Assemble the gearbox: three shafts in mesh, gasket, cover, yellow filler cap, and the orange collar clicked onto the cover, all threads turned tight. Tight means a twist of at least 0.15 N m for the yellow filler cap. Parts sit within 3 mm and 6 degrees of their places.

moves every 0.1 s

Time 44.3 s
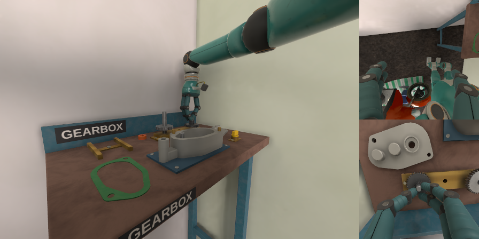C510 R509521398497600491427491432003t500489646i512512647m488505646e547463338 L392452234500600501583500556126t500575645i512426647m488426647e403413163 E466510

Rt500513494i500487495m500494497
Ri500485494
Rt500509496i500486495m500499499
Rt500505498i500489496m500502501
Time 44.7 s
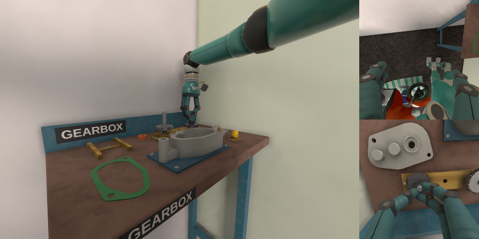C510 R509521398497600491427491432000t500491645i512512648m488501644e547463338 L392452234500600501583500556126t500575645i512426647m488426647e403413163 E466510

R500499500t500503499i500490497m500503502
R500495500
R500489500t500504498m500502500
R500484499t500506497m500500499
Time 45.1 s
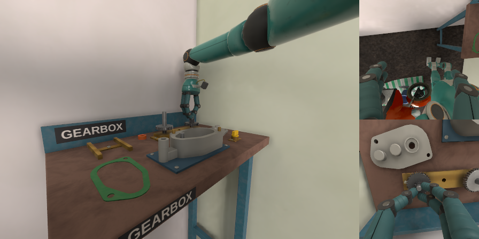C510 R509518398497600491427491432002t500489646i512511648m488504645e547462338 L392452234500600501583500556126t500575645i512426647m488426647e403413163 E466510

R500481495
R498478484t500508497i500491496m500499500e518483498
R498476472t500509496i500489495m500498499
R498480460t500510496i500488495m500497499
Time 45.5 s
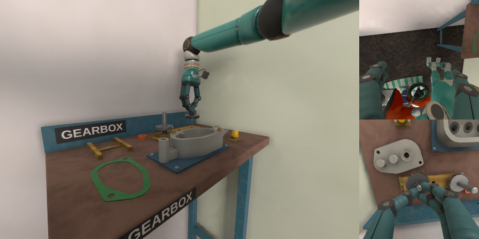C510 R509510389497600491427492432000t500490645i512512648m488502644e555456336 L392452234500600501583500556126t500575645i512426647m488426647e403413163 E466510

R497484452t500510495i500487494m500497499
R496487449t500512495i500486494m500497499
R496489449t500511495
R496493448i500485494m500497499e524490490
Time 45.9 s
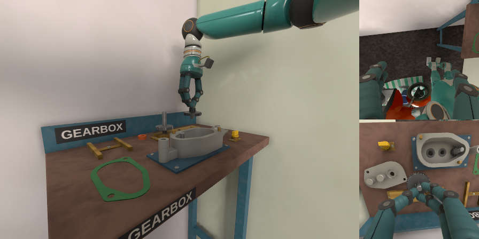C510 R508505367497600491427492432000t500491645i512512648m488501643e570452332 L392452234500600501583500556126t500575645i512426647m488426647e403414163 E466510

R496496448t500511495
R497500449
R497504452
R497510461
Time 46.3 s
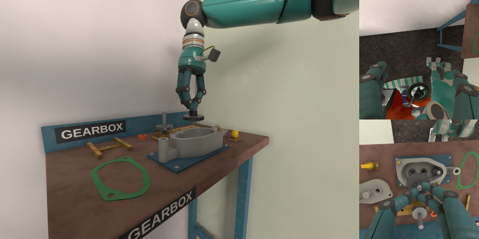C510 R506506346498600491427492432000t500491645i512512648m488500643e578449329 L392452234500600501583500556126t500575645i512426647m488426647e403413163 E466510

R498514473500499501500
R499517486
R500518496499500500500
R500516500
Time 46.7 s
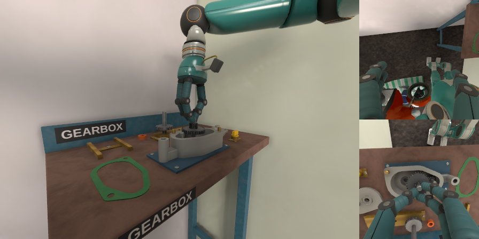C510 R506514341498600490427492432000t500491645i512512648m488500643e580451328 L392452235500600501583500556126t500575645i512426647m488426647e403413163 E466510

R500512500
R500507500
hold
hold
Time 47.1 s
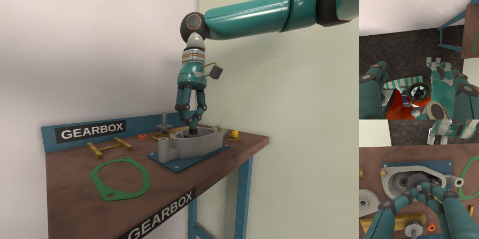C510 R506516341497599490427491432000t500491645i512512648m488500643e580452329 L392452234500600501583500556126t500575645i512426647m488426647e403413163 E466510

hold
hold
R499500500
R498501500498500499500
R498502500497500498500
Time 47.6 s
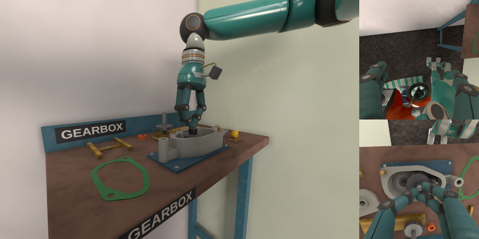C510 R506517341498599489427491432000t500491645i512512648m488500643e579452329 L392452234500600501583500556126t500575645i512426647m488426647e403413163 E466510

R499503500
R501504499i500484493
R501504499
R500504500e499499500
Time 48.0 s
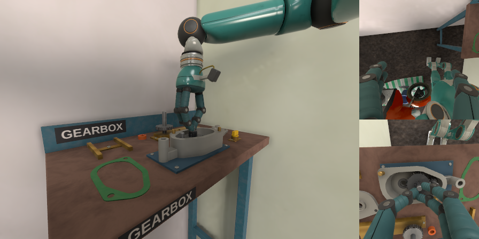C510 R506518340499599488427491432000t500490645i512512648m488500643e578453330 L392452234500600501583500556126t500575645i512426647m488426647e403413163 E466510

R500504500e499499500
R500503500e500500500
R500503500
R500503500
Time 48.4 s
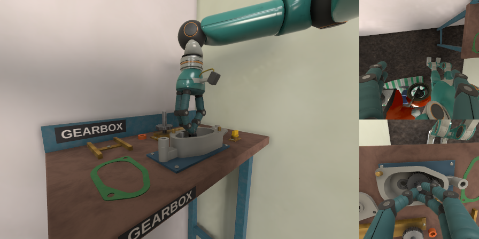C510 R506520341499599488427491432000t500490645i512512648m488500643e578453330 L392451234500600501583500556126t500575645i512426647m488426647e403413163 E466510

hold
hold
R500501499t500505498i500492497m500499500
R499501499t500501500i500499500m500499500
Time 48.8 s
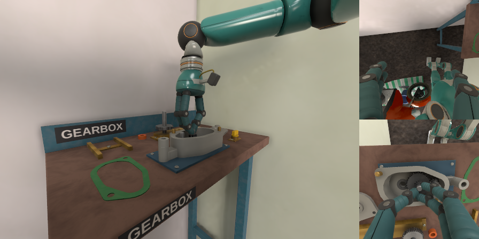C510 R506520341499599488427491432000t500490645i512512648m488500643e578453330 L392452235500600501583500556126t500575645i512426647m488426647e403413163 E466510

Rt500498500i500502500m500502500
R499500499t500497500i500503500m500503500
R499501498t500496500i500504500m500505500
R499500498t500492500i500507499m500512501
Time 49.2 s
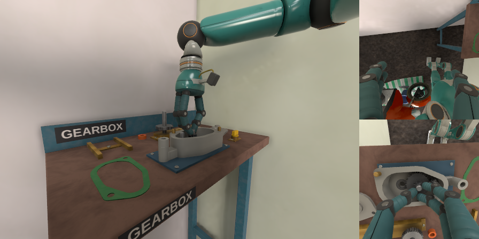C510 R505520340499599488427491432004t500487645i512515648m488503644e577453330 L392452235500600501583500556126t500575645i512426647m488426647e403413163 E466510

R499495499t500485500i500510499m500518502
R499490501t500484500i500508499m500517503
R496486507t500493500i500505499m500512502
R491483514501500501500t500500499
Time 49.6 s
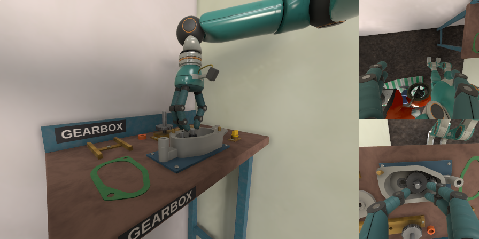C510 R504517341499599488427491432032t500472646i512523647m488520646e577452330 L392452234500600501583500556126t500575645i512426647m488426647e403413163 E466510

R484482525502500502500t500503500m500503500
R479483535502500502500e478497507
R476486540502500501500m500501500e469497509
R474488542503500502500e466499509
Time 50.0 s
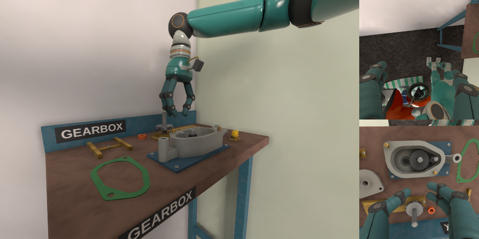C510 R496509355497599490427491432031t500475645i512524646m488523646e567451333 L392451235500600501583500556126t500575645i512426647m488426647e403413163 E466510

R475491540503500502500i500499500
R479495535
R484498526502500501500
R490501517502500501500
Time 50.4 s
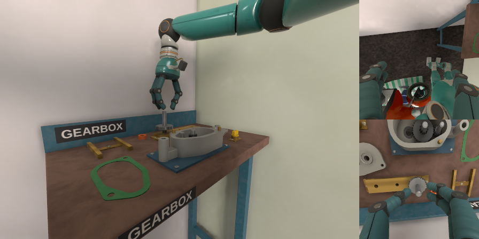C510 R487507369494600493428491431031t500475646i512523646m488523646e554452336 L392451235500600501583500556126t500575645i512426647m488426647e403413163 E466510

R495502508
R499501503
hold
R500500500
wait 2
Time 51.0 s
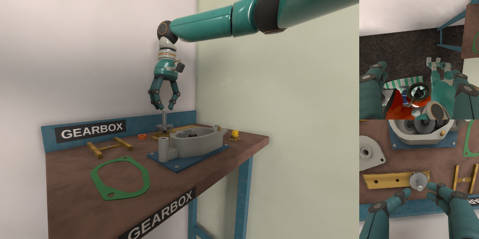C510 R485507372494600494428491431031t500475646i512523646m488523646e552453336 L392451235500600501583500556126t500575645i512426647m488426647e403413163 E466510

R500505500t500505500i500496500m500496500
R500510500
R500513500t500505500i500495500m500496500
R500513500t500505500i500495500m500496500
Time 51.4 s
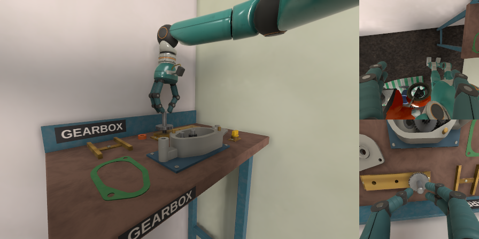C510 R485510372494600494428491431024t500479645i512520646m488520646e552454336 L392451235500600501583500556126t500575645i512426647m488426647e403413163 E466510

R500513500t500505500i500496500m500496500
R500512500t500505500i500495500m500496500
R500507500t500505500i500495500m500496500
Rt500505500i500495500m500496500
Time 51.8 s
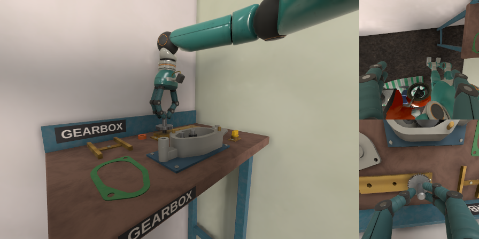C510 R485515372494600494428491431014t500485645i512515646m488516646e553456337 L392451235500600501583500556126t500575645i512426647m488426647e403413163 E466510

Rt500505500i500495500m500496500
Rt500505500i500495500m500495500
Rt500500499i500495500m500501500
Rt500502499i500499499m500499499
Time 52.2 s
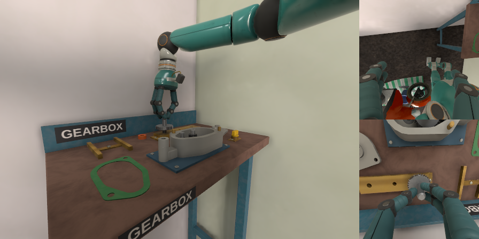C510 R485515372494600494428491431006t500488646i512510647m488513647e553456337 L392451235500600501583500556126t500575645i512426647m488426647e403413163 E466510

Rt500508497i500496498m500495498
Rt500513494i500493496m500490496
Rt500512495i500493497m500491497
Rt500510496
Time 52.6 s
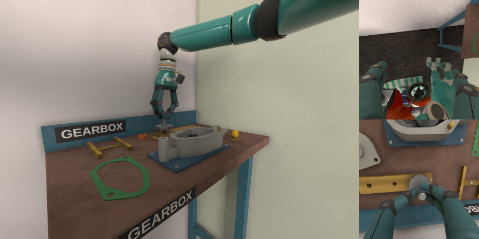C510 R485515372494600494428491431004t500490645i512509646m488513646e553456337 L392451235500600501583500556126t500575645i512426647m488426647e403413163 E466510

Rm500491497
Rt500510496m500490497
R500499500t500510495i500493497m500490496
R500494500t500511495
R500488500
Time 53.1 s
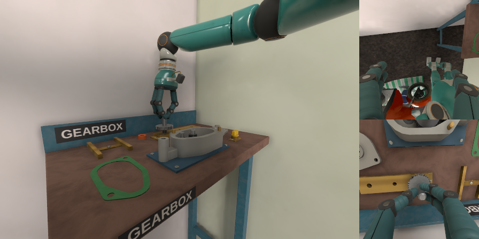C510 R485515372494600494428491431003t500490645i512508646m488513647e553456337 L392452235500600501583500556126t500575645i512426647m488426647e403413163 E466510

R501481499t500512494i500493497m500489495e502489497
R505476496t500513494i500492497m500488495
R514473487m500487495
R525473478
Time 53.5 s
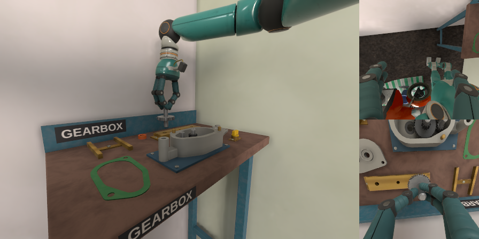C510 R488506369494600494428491431002t500490645i512508646m488513646e556451335 L392451235500600501583500556126t500575645i512426647m488426647e403413163 E466510

R534477471501501500500
R538483467
R540490465e547492482
R539497466e545494480
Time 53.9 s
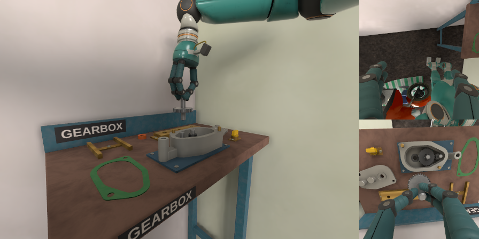C510 R504499356494600496427492432002t500490645i512507646m488513647e576447329 L392451235500600501583499556126t500575645i512426647m488426647e403413163 E466510

R533506472e537499482
R524514479e526501486
R513519488
R504520496
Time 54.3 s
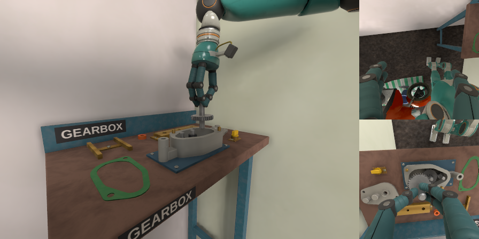C510 R514504346494600495427492432002t500490645i512507646m488513647e588448323 L392452235500600501583500556126t500575645i512426647m488426647e403413163 E466510

R501518499
R500514500
R500506500
R500501500
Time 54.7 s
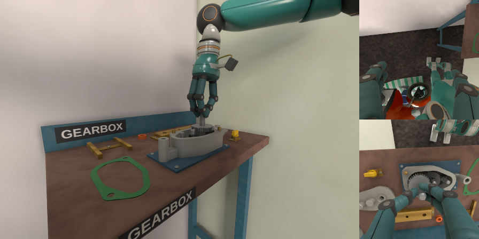C510 R515510346494600495427492432002t500490645i512507646m488513647e588449324 L392452235500600501583500556126t500575645i512426647m488426647e403413163 E466510

hold
hold
hold
R500500500500500501500
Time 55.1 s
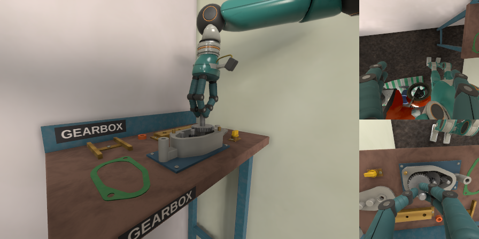C510 R515510346494600495427492432002t500490645i512507646m488513647e588449324 L392452235500600501583500556126t500575645i512426647m488426647e403413163 E466510

R500501500500500503500
R500502500
R500502499
R500503499
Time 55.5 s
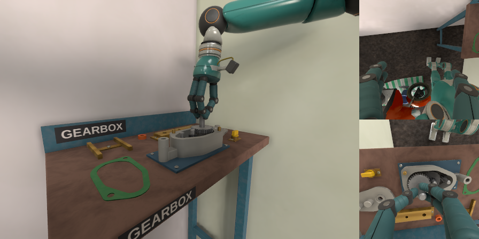C510 R515512346491599495427490432002t500490645i512507646m488513647e589449323 L392452235500600501583500556126t500575645i512426647m488426647e403413163 E466510

R500504500
R500504500
R500504500
R500503500
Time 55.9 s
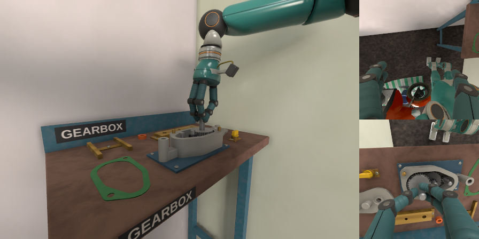C510 R515514346491599495427490432002t500490645i512507646m488513647e589450323 L392452235500600501583500556126t500575645i512426647m488426647e403413163 E466510

R500503500
R500502500i500494497m500486494
R500501500
hold
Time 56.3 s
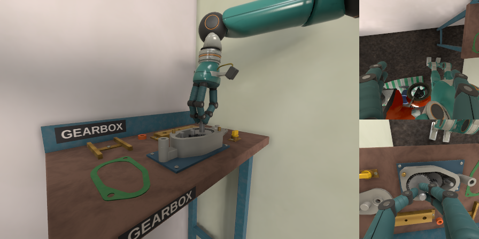C510 R515515346491599495427490432002t500490645i512507645m488512646e589450323 L392452235500600501583500556126t500575645i512426647m488426647e403413163 E466510

hold
R500501500t500510496i500497499m500490496
Rt500490505i500512504m500507503
Rt500468508i500540507m500525506
Rt500448504i500551504m500552502
Rt500446497i500553498m500552498
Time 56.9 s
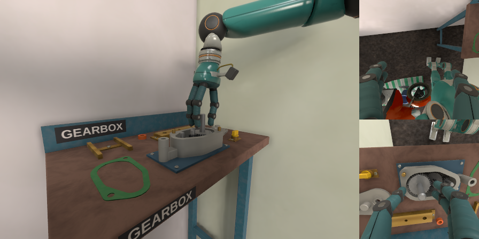C510 R515515346491599495427490432075t500454653i512546652m488545653e589450323 L392452235500600501583500556126t500575645i512426647m488426647e403413163 E466510

Rt500466495
Rt500480494i500520495m500519495
hold
hold
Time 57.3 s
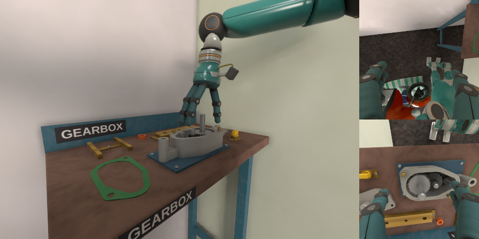C510 R515515346491599495427490432126t500426646i512573647m488573647e589450323 L392452235500600501583500556126t500575645i512426647m488426647e403413163 E466510

R500496500t500506499i500493499m500493499
R500491500t500511500i500489500m500489500
R500487500t500511499i500489499m500489499
R500484500t500509499i500489499m500489499
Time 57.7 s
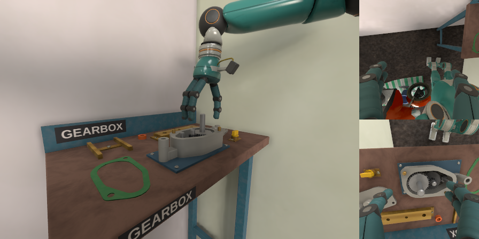C510 R515511346491599495427490432107t500437646i512561647m488561647e589450323 L392452234500600501583500556126t500575645i512426647m488426647e403413163 E466510

R498482498t500507500i500489500m500489500
R494480495t500506500i500488500m500488500
R486482490t500506500i500487500m500487499
R478487484500500499500t500506500i500488496m500488496
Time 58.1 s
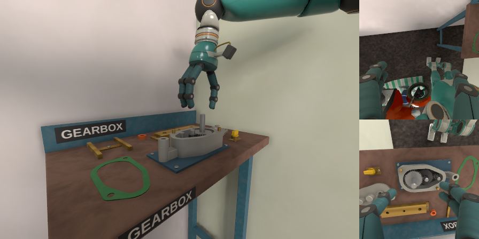C510 R511503343491600495427490432085t500445646i512547646m488547646e588448324 L392452235500600501583500556126t500575645i512426647m488426647e403413163 E466510

R471493477501500499500t500507500i500488491m500487490e477495511
R466499473501500499500t500508500i500487485m500487486e473494512
R464503471501500499500t500509497i500489487m500489488
R464507471t500510493i500490492m500490493
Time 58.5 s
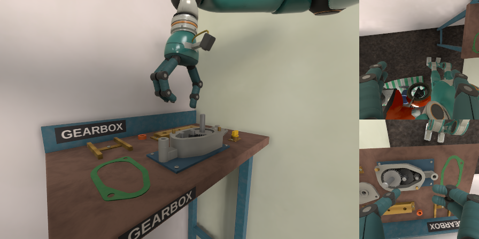C510 R496503331494600496427493432059t500454645i512531632m488530632e576446329 L392452234500600501583500556126t500575645i512426647m488426647e403413163 E466510

R465510472500500499500t500510490i500490498m500490498
R465513472500500499500t500512487i500489500m500494500
R466515472501500499500t500511490i500495500m500495500e459501509
R466516473501500499500t500509494i500495500m500495500e459501507
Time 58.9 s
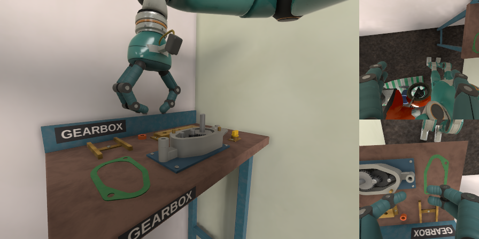C510 R481509319496600498427496432036t500469631i512521631m488523631e559447334 L392452235500600501583500556126t500575645i512426647m488426647e403413163 E466510

R467517474501499499500t500507498e457503505
R468520474t500506500e457507503
R470524475500500499500t500507500e458508501
R471526477500500499500t500504499i500499499m500499499e458511499
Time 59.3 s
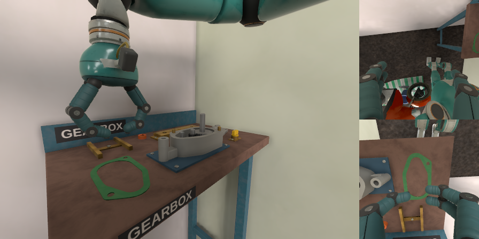C510 R468518309499600499427498431025t500477630i512519631m488519631e540449335 L392451235500600501583500556126t500575645i512426647m488426647e403413163 E466510

R476527481501500499500t500505497i500497498m500496498
R483527486t500500499i500499499m500499499
R491522492t500503499i500497499m500497499
R497518497500500500500t500501501i500502501m500502501
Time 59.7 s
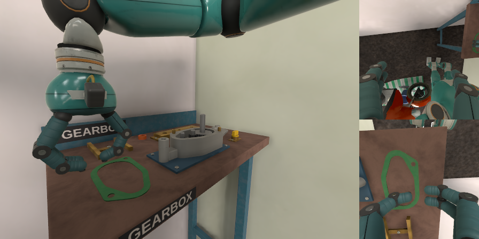C510 R461529303500600499427499431020t500479628i512517629m488517630e528455335 L392452234500600501583500556126t500575645i512426647m488426647e403413163 E466510

R499514499t500501501
R500511500
R500506500
hold
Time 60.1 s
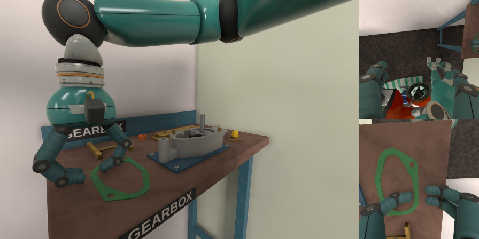C510 R461533303500600500427499431022t500480629i512519630m488519631e527458335 L392452234500600501583500556126t500575645i512426647m488426647e403413163 E466510

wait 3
R501501500
R502502501
R502503502500501500500
R502503502
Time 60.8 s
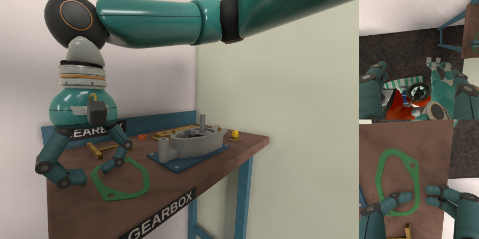C510 R462534304500600500427499432022t500480629i512519630m488519631e528459335 L392452234500600501583500556126t500575645i512426647m488426647e403413163 E466510

R502503501501501500500
R501504501
R500504500
R500504500
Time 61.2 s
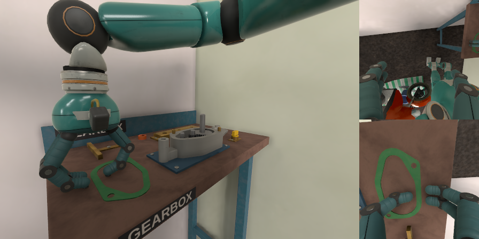C510 R462535304500600500426500432022t500480629i512519630m488519631e528459335 L392452234500600501583500556126t500575645i512426647m488426647e403413163 E466510

R500504500
R500505500
R500504500
hold
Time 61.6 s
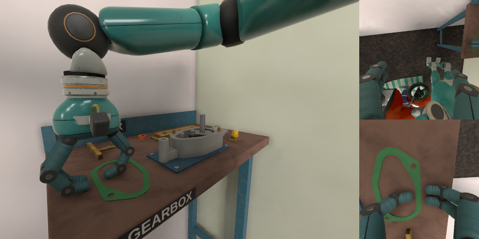C510 R462537304500600500426500432022t500480629i512519630m488519630e528460335 L392452234500600501583500556126t500575645i512426647m488426647e403413163 E466510

R500500500
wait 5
Rt500505500i500495500m500495500
hold
R500501500t500505500
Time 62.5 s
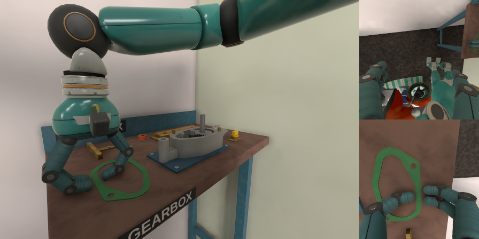C510 R462537304500600500426500432014t500484629i512515630m488515630e528460335 L392452234500600501583500556126t500575645i512426647m488426647e403413163 E466510

Rt500503500i500495500m500495500
R500501500t500503500i500496500m500495500
Ri500496500
Rt500503500i500496500m500495500
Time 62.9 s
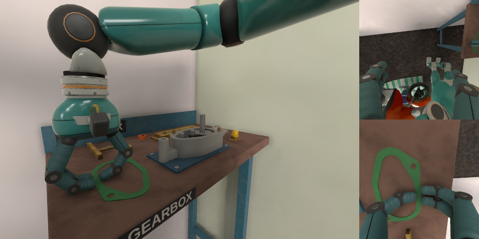C510 R462537304500600500426500432007t500487629i512511630m488511630e528460335 L392452234500600501583500556126t500575645i512426647m488426647e403413163 E466510

Rt500503500i500496500m500495500
Rt500499500i500496500m500500501
R500502500t500500499i500500499m500499500
Rt500503498i500499499m500498498
R501501501
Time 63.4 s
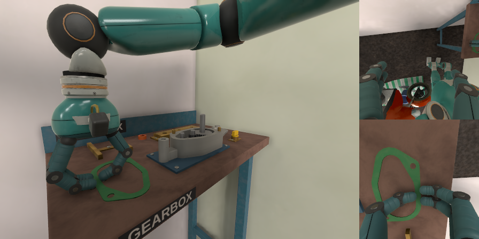C510 R462537304500600500426500432005t500487629i512509630m488509630e528460335 L392452234500600501583500556126t500575645i512426647m488426647e403413163 E466510

Ri500498500
R500501500i500498499m500497499
hold
hold
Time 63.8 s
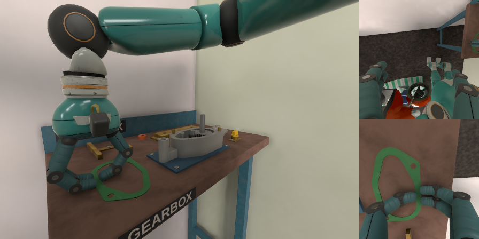C510 R462537304500600500426500432005t500487629i512509630m488509630e528460335 L392452234500600501583500556126t500575645i512426647m488426647e403413163 E466510

R500501500
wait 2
R500496500
R500491500
R500485501500503500500
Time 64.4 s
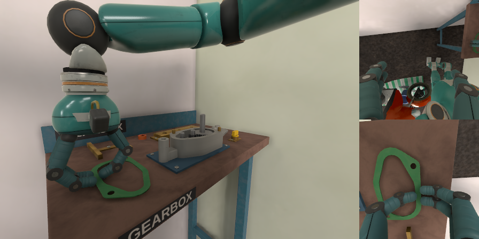C510 R462536304500600500426500432005t500487629i512509630m488509631e528459335 L392452234500600501583500556126t500575645i512426647m488426647e403413163 E466510

R501481502500508500500
R506473507500516499500
R512466514500523499500
R519466522500529499500
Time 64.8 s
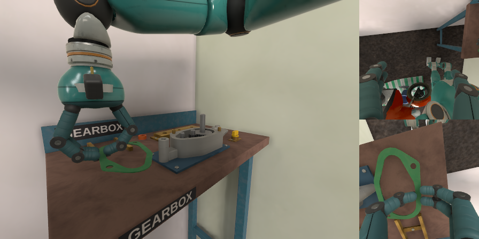C510 R465524307500600500413501450005t500487629i512509630m488509631e533454335 L392452234500600501583499556126t500575645i512426647m488426647e403413163 E466510

R526470529500532499500e537480500
R531475534500533499500
R532480537501533499500
R533485538501533499500
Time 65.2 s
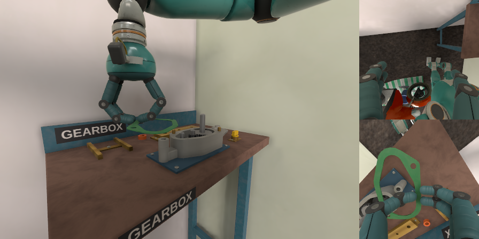C510 R476513319501600500400501491005t500487629i512509630m488509631e550447335 L392452234500600501583499556126t500575645i512426647m488426647e403414163 E466510

R534489539500533499500
R535493539500533499500e537495493
R536496539500533499500
R533499537501531499500
